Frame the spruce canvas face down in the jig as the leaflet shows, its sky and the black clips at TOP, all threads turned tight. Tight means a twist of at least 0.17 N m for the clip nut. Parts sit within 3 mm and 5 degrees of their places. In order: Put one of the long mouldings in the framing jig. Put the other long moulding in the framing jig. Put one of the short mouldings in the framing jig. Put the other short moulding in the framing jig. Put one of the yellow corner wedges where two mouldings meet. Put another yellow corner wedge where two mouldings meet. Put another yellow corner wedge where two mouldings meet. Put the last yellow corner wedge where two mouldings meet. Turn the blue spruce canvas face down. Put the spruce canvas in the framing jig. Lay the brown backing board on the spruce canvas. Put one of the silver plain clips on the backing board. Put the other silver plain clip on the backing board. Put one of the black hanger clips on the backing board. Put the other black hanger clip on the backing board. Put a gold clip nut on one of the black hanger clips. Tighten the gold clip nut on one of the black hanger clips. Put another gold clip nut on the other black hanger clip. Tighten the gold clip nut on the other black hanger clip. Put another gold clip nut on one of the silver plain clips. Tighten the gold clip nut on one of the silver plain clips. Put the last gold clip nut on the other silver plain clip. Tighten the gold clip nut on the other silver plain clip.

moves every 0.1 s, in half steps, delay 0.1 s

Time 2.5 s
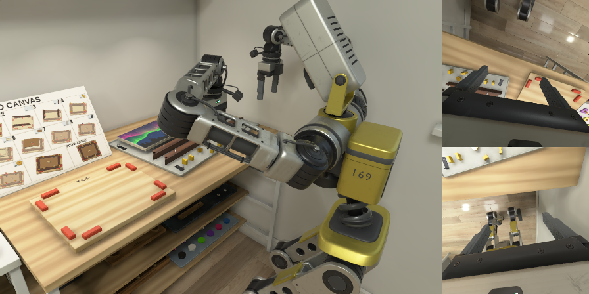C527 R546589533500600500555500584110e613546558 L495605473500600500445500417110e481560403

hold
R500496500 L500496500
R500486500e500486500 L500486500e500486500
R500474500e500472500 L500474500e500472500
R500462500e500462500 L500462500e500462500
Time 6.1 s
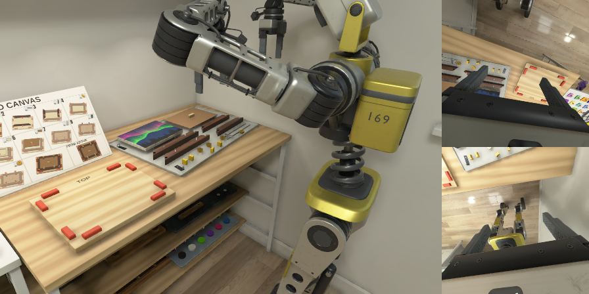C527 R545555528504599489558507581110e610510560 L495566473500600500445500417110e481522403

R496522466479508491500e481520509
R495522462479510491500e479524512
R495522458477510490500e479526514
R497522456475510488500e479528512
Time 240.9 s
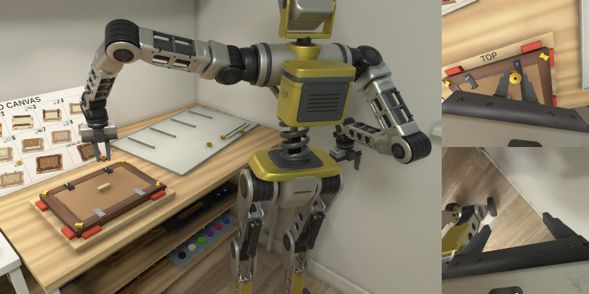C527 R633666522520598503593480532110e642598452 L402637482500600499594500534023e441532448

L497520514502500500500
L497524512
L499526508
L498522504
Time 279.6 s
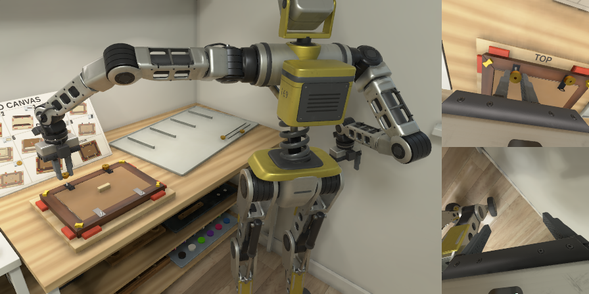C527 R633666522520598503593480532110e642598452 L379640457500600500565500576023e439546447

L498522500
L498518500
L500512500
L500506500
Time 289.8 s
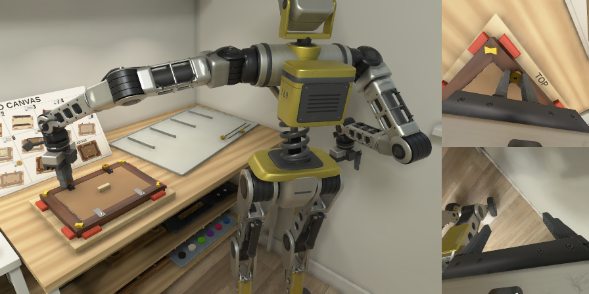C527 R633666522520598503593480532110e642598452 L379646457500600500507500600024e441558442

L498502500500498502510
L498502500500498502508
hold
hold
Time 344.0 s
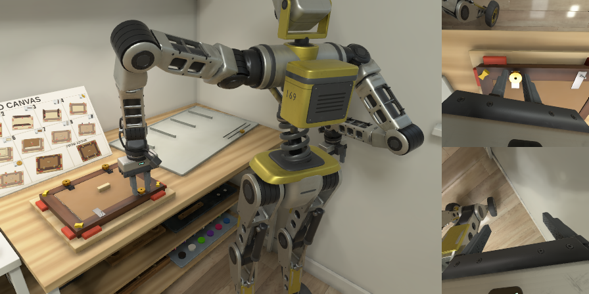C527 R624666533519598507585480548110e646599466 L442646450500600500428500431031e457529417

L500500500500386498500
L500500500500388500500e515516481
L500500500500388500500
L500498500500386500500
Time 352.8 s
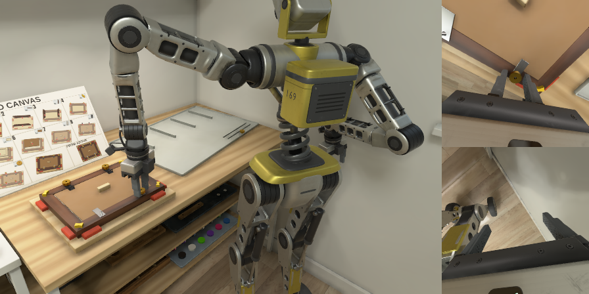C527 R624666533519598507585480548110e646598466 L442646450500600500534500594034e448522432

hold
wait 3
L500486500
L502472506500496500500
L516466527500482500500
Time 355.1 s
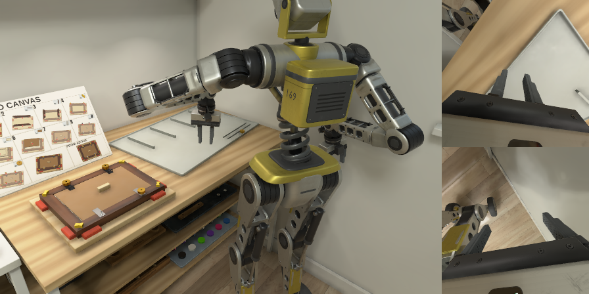C527 R624666533519598507585480548110e646598466 L492639533500600500400500497034e443583481

L566500606502428500500
L566500604502428500500
L564500604502430500500
L564500606502430500500e579516591
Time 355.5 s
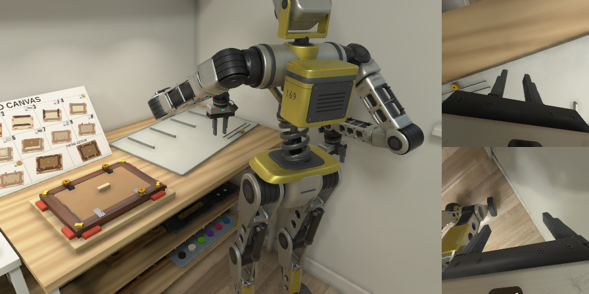C527 R624666533519598507585480548110e645598467 L504639552500600499412500453034e453590497

L564500606502428500500
L564498606502428500500
L564498604502430500500
L562500604502432500500
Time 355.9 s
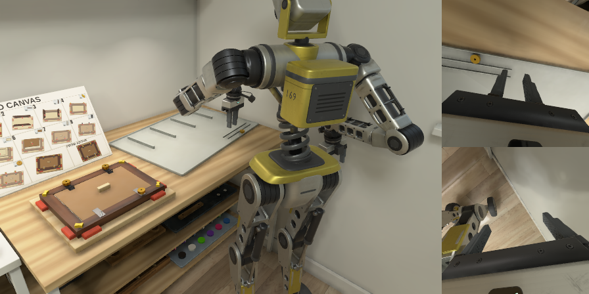C527 R624666533519598507585480548110e646598466 L518639575500600499448499415034e472593516

L559504598502434500500
L548514579502446500500
L534526558504460500500
L517530535504478500500
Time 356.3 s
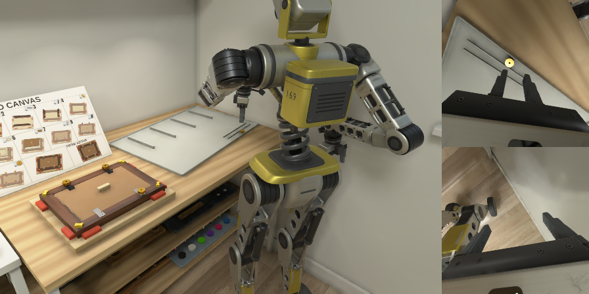C527 R624666533519598507585480548110e646598466 L530642594500600499492499400034e497587530

L505526516
L498516504
L498506500502500500500
L498500502
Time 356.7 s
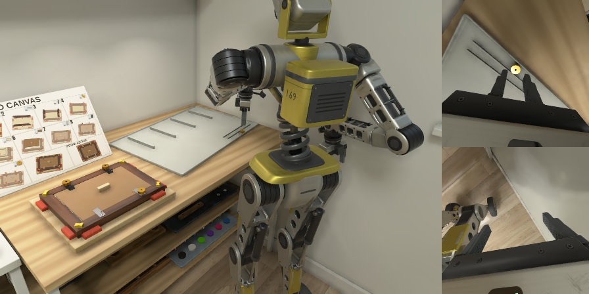C527 R624666533519598507585480548110e646598466 L531645596500600500495500400034e500587531

hold
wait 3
L498510500
L498520498
L498530496
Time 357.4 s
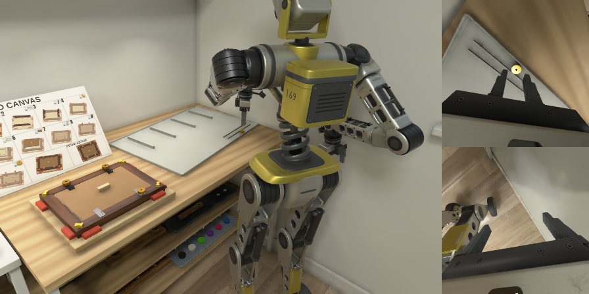C527 R624666533519598507585480548110e646598466 L531646596500600500495500400034e500587531

L498538496
L498536498
L500526500500502502500
L500516500
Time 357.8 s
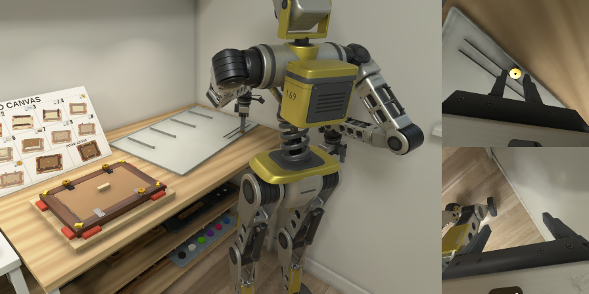C527 R624666533519598507585480548110e646598466 L530653596500600500495500400034e502589530

L500512500500500500500
hold
hold
L500500500
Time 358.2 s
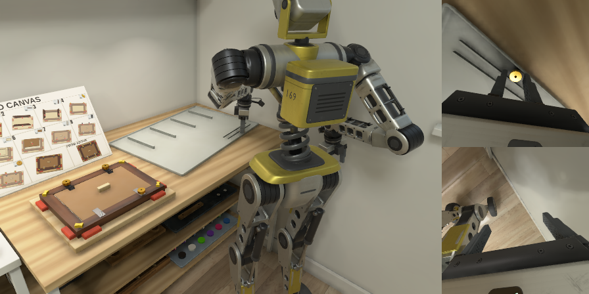C527 R624666533519598507585480548110e646598466 L530655596500600500495500400034e503589530

hold
L500500500500500500467
L500500500
hold
hold
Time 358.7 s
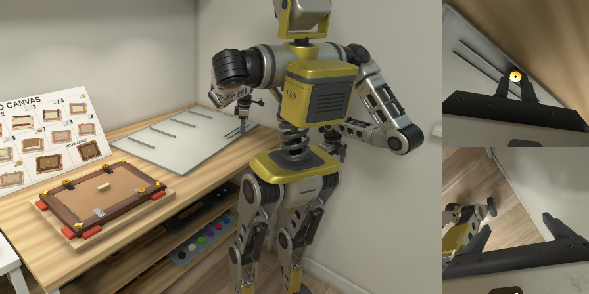C527 R624666533519598507585480548110e646598466 L530655596500600500495500400022e503589530

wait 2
L500490500
L500476500
L500458500e480488505
L500446500
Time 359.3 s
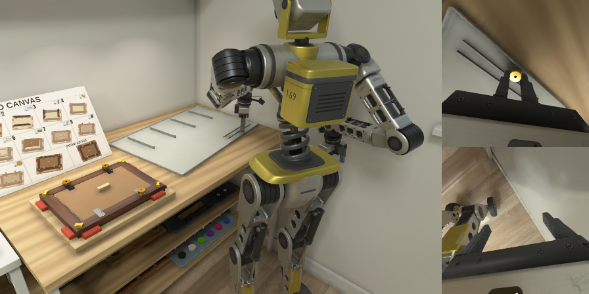C527 R624666533519598507585480548110e646598466 L530652596500600500495500400022e502589530

L500442500
L500446500
L500460502
L500476500
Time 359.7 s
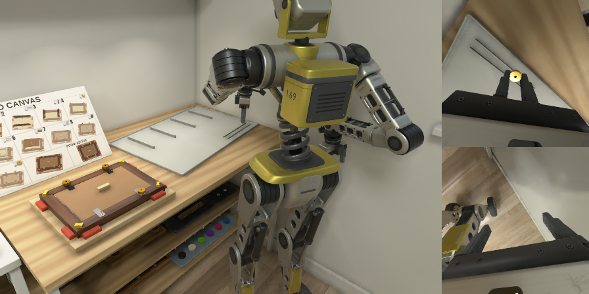C527 R624666533519598507585480548110e646598466 L530640596500600501495501400022e498586531

L500488500
hold
L500500500
hold
B500500501
B500500511
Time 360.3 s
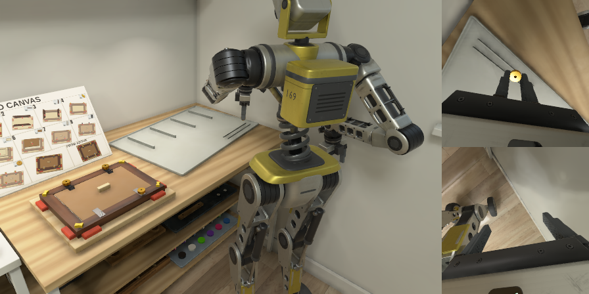C527 R624666533519598507585480548110e646598466 L530638596500600500495500400022e497585531

B500500528
L498500500 B500500545
R498500500 B500500551
B500500547
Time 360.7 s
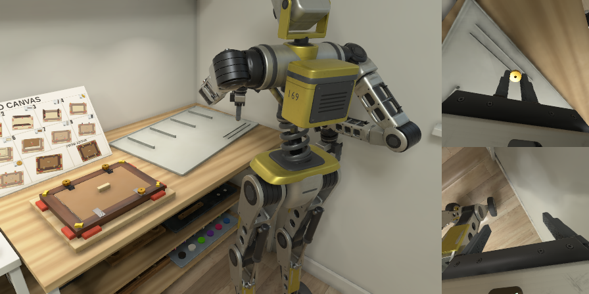C527 R620666538518598508582480554110e646598473 L521638593500600500502500400022e493585526

B500500532
hold
R502500500 L502500500
hold
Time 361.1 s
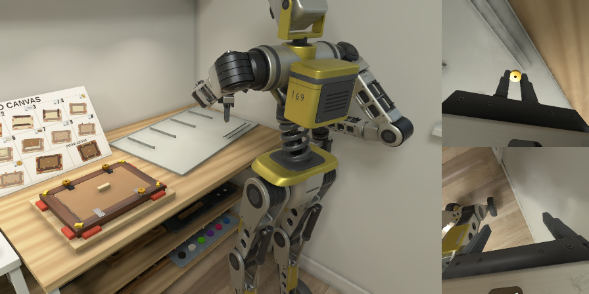C527 R613666543518598510576480562110e646598481 L510638588500600500512500401022e489585519

hold
hold
L493500486500502500500
L484498471500504500500
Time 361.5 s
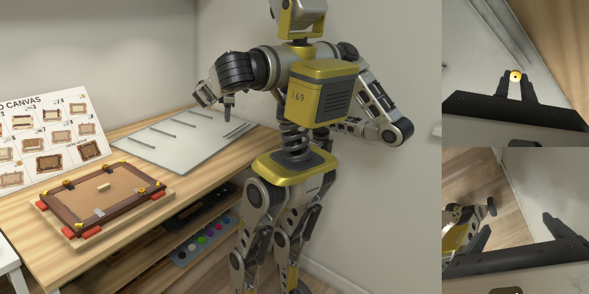C527 R614666543517598510576480562110e646598480 L511638588500600500511500401022e489585519

L468498448500506500500
L459498431500510500500
L450498413498512500500
L445496402498514498500
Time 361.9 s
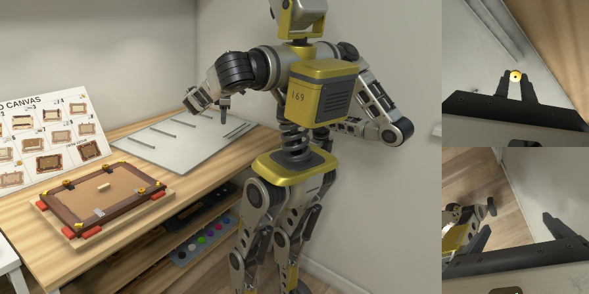C527 R614666543517598510576480562110e646598480 L505638578499600501507501400022e479591511

L440496396498516498500e421518409
L438498394498516500500e425508405
L440498394498514500500e433502403
L440496394498514500500
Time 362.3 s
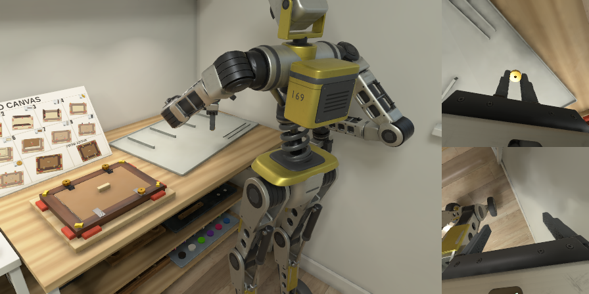C527 R614666543517598510576480562110e646598480 L491637554500600501494501400022e459596487

L438496394498514500500
L440496394498516500500
L440496396498516498500
L438496396498514498500
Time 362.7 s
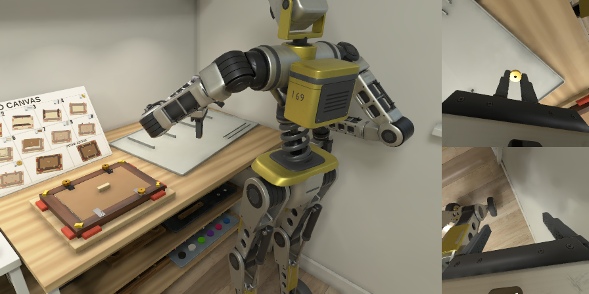C527 R614666543517598510576480562110e646598480 L480636534499600501485501401022e451593469

L438498396500514500500
L440496394500516500500
L440496394498516500500
L440496396498514500500
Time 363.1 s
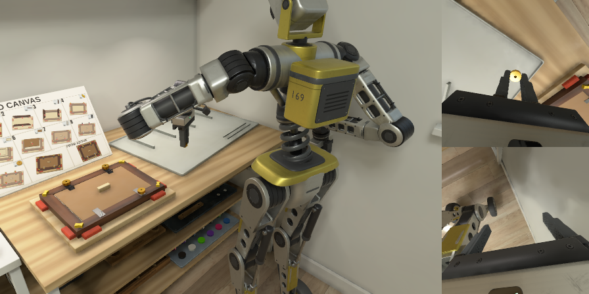C527 R614666543517598510576480562110e646598480 L465635509500600501472501404022e444576437

L440496396500514500500
L440496396500514500500
L438494396500514500500
L438494396500514500500e533368454
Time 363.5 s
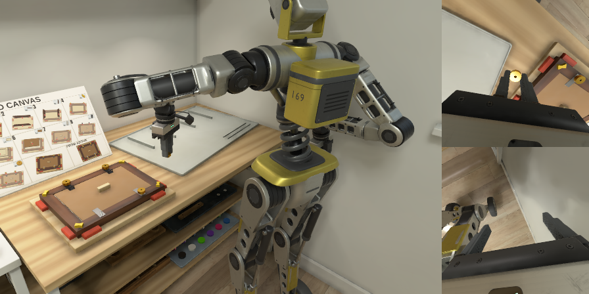C527 R614666543517598510576480562110e646598480 L453635487500600500462500407022e446547420

L438494396500514500500e538388469
L438496396500514500500
L440496394498516500500
L440496396498516500500
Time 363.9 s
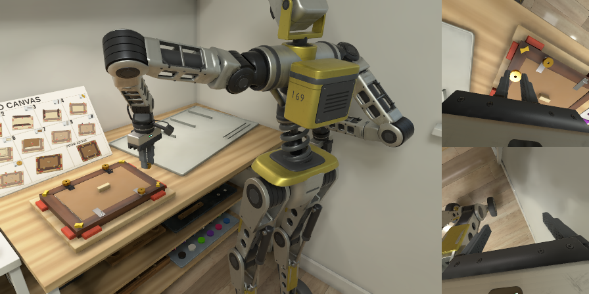C527 R614666543517598510576480562110e646598480 L440634465500600501453501412022e454526414

L438496396498516500500
L438496396500516500500
L441496398500516500500
L445496404500514502500
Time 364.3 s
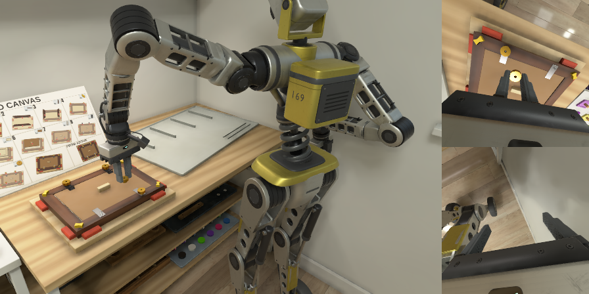C527 R614666543517598510576480562110e646598480 L428633445501600500444500417022e458521412

L454500417498512502500
L463506436498510500500
L477512462
L488514479500504500500
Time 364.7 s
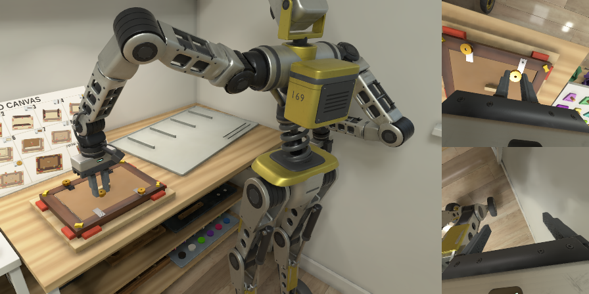C527 R614666543517598510576480562110e646598480 L418633427500600500438500422022e461523409

L497510492
hold
hold
hold
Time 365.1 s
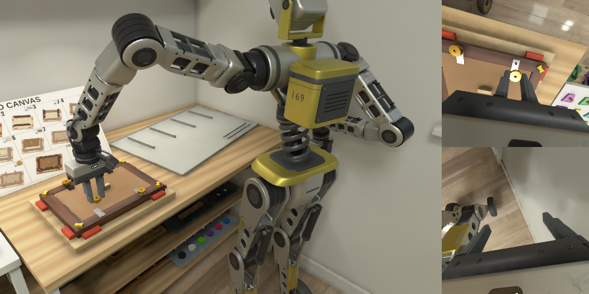C527 R614666543517598510576480562110e646598480 L417635425500600500436500423022e460525408

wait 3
L504506496
L510512493
L512518493
L510524493
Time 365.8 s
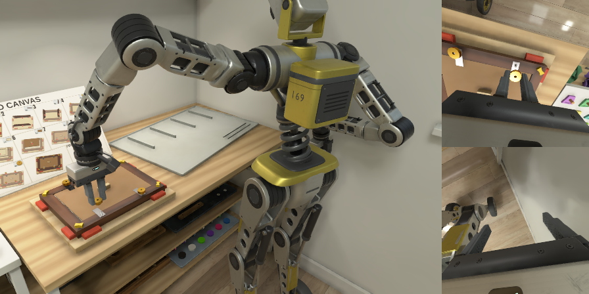C527 R614666543517598510576480562110e646598480 L418637424500600500436500423022e460525408

L504526496
L502522498
L500518500
L500512500
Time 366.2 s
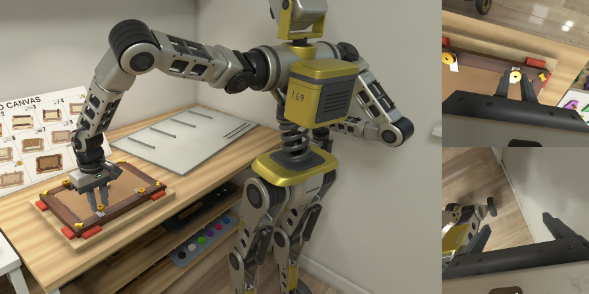C527 R614666543517598510576480562110e646598480 L419642423500600500436500423022e458528409

L500506500
L500502500
hold
hold
L500504500500544500500
